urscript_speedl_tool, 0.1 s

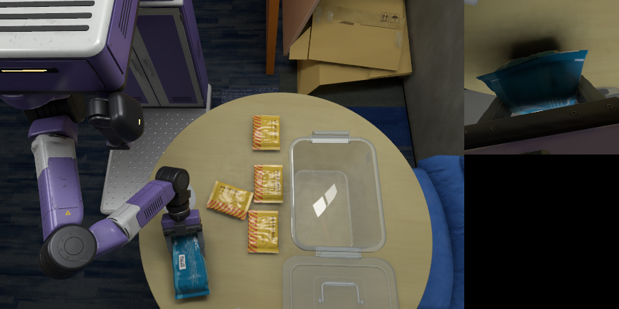R -205 1178 149, 9 71 -70, 99 0 12, 81. Camera 1209, -5 92 38, 100 6 0

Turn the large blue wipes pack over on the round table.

speedl(in_tool([-0.098, 0.008, -0.090, -0.13, 0.05, 0.24]), a=5)
rq_move(81)
